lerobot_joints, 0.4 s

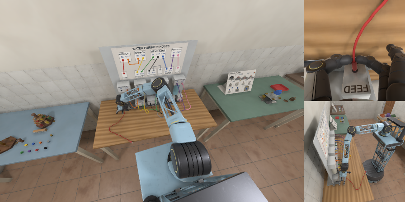R joints 9 90 57 80 -97 54 -1, 798 308 852, 21 0 -98, 20 98 5, 9, tips 0 -19 157, 30 94 177, 0 14 161, -30 95 176. Torso joints 748. Base. Head -16 50. Camera 14 182 1895, 62 -18 -77, -28 -96 0
{"j1.pos": 9.3, "j2.pos": 90.1, "j3.pos": 57.5, "j4.pos": 79.9, "j5.pos": -97.5, "j6.pos": 54.1, "j7.pos": -1.5, "grip.pos": 6, "thumb_x.pos": 0.0, "thumb_y.pos": -18.8, "thumb_z.pos": 157.4, "index_x.pos": 30.3, "index_y.pos": 94.0, "index_z.pos": 176.6, "middle_x.pos": 0.0, "middle_y.pos": 13.7, "middle_z.pos": 161.1, "ring_x.pos": -30.3, "ring_y.pos": 94.5, "ring_z.pos": 176.4, "t1.pos": 747.7, "forward.pos": 0.0, "left.pos": 0.0, "turn_left.pos": 0.0, "pan.pos": -16.0, "tilt.pos": 50.0}

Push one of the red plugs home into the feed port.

{"j1.pos": 9.3, "j2.pos": 90.1, "j3.pos": 57.5, "j4.pos": 79.9, "j5.pos": -97.4, "j6.pos": 54.2, "j7.pos": -1.5, "grip.pos": 13, "thumb_x.pos": 0.0, "thumb_y.pos": -22.6, "thumb_z.pos": 157.4, "index_x.pos": 30.3, "index_y.pos": 120.9, "index_z.pos": 160.3, "middle_x.pos": 0.0, "middle_y.pos": 20.5, "middle_z.pos": 160.1, "ring_x.pos": -30.3, "ring_y.pos": 119.7, "ring_z.pos": 160.7, "t1.pos": 747.7, "forward.pos": 0.1, "left.pos": 0.0, "turn_left.pos": 0.0, "pan.pos": -15.9, "tilt.pos": 50.0}
